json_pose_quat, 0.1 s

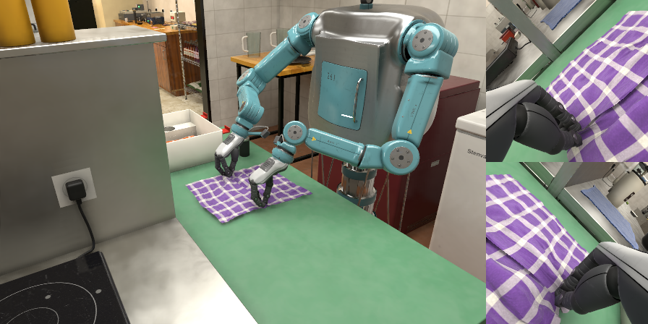R 479 -136 16, 0 0 -100, 100 1 0, 0, tips 13 40 125, 18 48 125, 4 49 126. L 478 72 16, 0 -1 -100, -100 -1 0, 0, tips 15 -37 125, 23 -51 126, 5 -50 125. Base. Camera 986 865 601, -44 -78 -44, -86 50 -3
{"right": {"position": [0.479, -0.136, 0.016], "rotation": [0.002, 0.703, 0.711, 0.000], "gripper": 0.000, "thumb": [0.013, 0.040, 0.125], "index": [0.018, 0.048, 0.125], "middle": [0.004, 0.049, 0.126]}, "left": {"position": [0.478, 0.072, 0.016], "rotation": [0.003, 0.712, -0.702, 0.002], "gripper": 0.000, "thumb": [0.015, -0.037, 0.125], "index": [0.023, -0.051, 0.126], "middle": [0.005, -0.050, 0.125]}, "base": [0.000, 0.000, 0.000]}

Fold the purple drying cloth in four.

{"right": {"position": [0.478, -0.137, 0.012], "rotation": [0.000, 0.703, 0.711, -0.002], "thumb": [0.017, 0.063, 0.116], "index": [0.019, 0.035, 0.120], "middle": [0.005, 0.041, 0.122]}, "left": {"position": [0.477, 0.073, 0.013], "rotation": [0.003, 0.712, -0.702, 0.001], "thumb": [0.018, -0.061, 0.116], "index": [0.020, -0.035, 0.119], "middle": [0.005, -0.044, 0.122]}}
